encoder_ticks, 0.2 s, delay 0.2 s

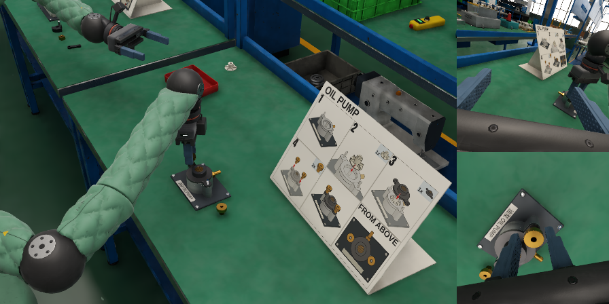R joints 91 51 -78 97 -89 103 -108, 815 -318 79, 0 -1 -100, 45 90 -1, 34. L joints 107 47 -102 117 11 -18 -86, 814 6 229, 65 -76 -7, -76 -65 5, 110. Torso joints 469. Camera 536 -1366 966, 27 73 -63, 94 -35 -1
3084,2627,1163,3147,1041,3217,822,34,3269,2584,893,3376,2171,1839,1070,110,469

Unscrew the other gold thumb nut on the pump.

3086,2628,1158,3146,1044,3213,1427,34,3266,2584,894,3377,2168,1839,1070,110,471
